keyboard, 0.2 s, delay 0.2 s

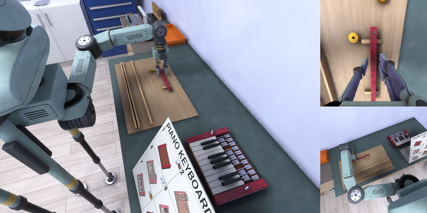R -18 594 856, 0 100 0, 96 0 28, 30. Base. Camera 641, -3 73 68, 100 4 0

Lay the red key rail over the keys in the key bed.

> f1
